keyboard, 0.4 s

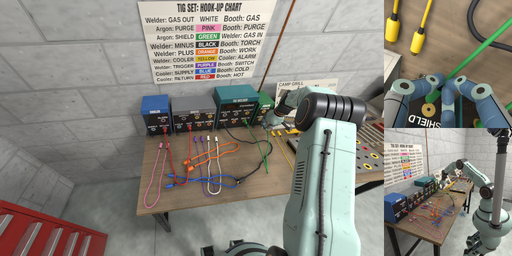R 457 618 601, -2 97 23, -100 -1 -3, 0, tips 0 -13 147, 2 3 146, -7 4 142. Base. Head -8 46. Camera 685, 0 72 69, 100 0 0

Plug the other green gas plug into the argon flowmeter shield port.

> x1 thumb 0 -4 2 index 5 3 5 middle -5 3 4
